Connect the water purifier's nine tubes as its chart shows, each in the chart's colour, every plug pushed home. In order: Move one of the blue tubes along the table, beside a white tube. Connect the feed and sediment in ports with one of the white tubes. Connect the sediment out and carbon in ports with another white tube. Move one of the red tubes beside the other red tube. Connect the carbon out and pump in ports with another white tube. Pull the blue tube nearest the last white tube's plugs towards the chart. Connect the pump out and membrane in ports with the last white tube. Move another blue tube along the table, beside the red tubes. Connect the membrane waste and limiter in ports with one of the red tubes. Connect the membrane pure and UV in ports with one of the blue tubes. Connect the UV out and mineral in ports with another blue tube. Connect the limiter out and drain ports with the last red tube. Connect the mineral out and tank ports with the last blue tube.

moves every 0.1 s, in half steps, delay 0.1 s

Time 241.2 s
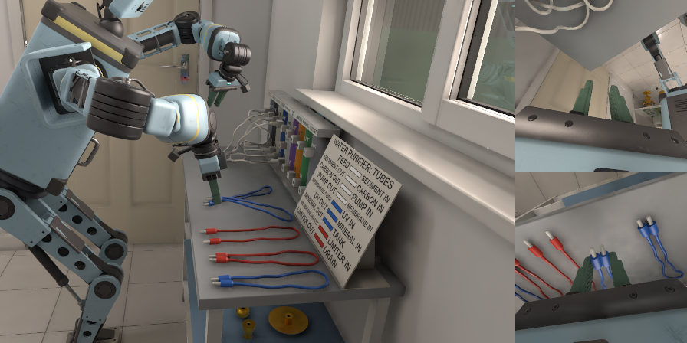C520 R482617505525597505485498599028e441542433 L465577621464587535430500428028e438514661

R489554498
R492540499
R494524501
R498512500
hold
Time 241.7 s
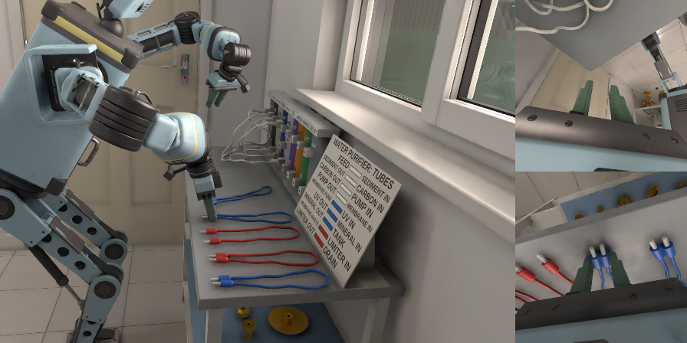C520 R479628504525597505485498599028e442546434 L465577621464587535430500428028e438514661

hold
hold
hold
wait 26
R500502500500500500536
hold
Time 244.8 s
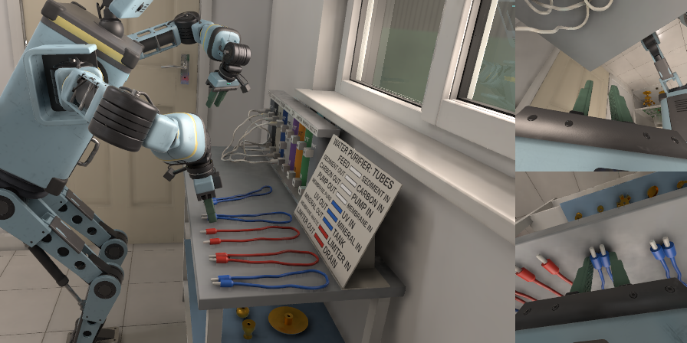C520 R480628504525597505485498599028e442546434 L465577621464587535430500428028e438514661

hold
hold
hold
R502496498 L501502496500498500500
R500488498 L500504488500496500500
